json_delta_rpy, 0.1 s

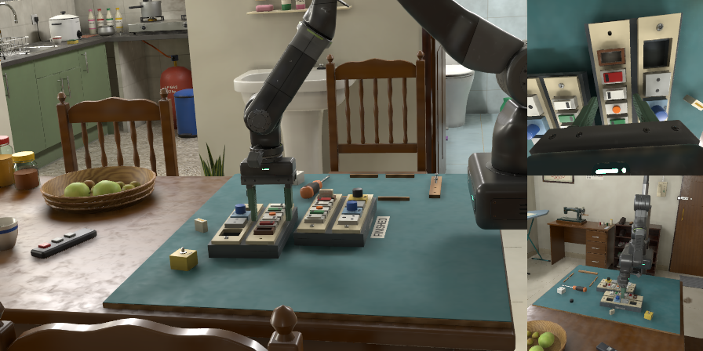R 582 -15 62, 0 0 -100, 100 -1 0, 64. Base. Camera 270 1503 573, 20 -94 -26, -98 -19 -7

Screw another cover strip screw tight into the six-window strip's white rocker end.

{"arm": {"position": {"x": -8.2, "y": -8.2, "z": 10.1}, "rotation": {"roll": 0.0, "pitch": 0.0, "yaw": 0.3}}}
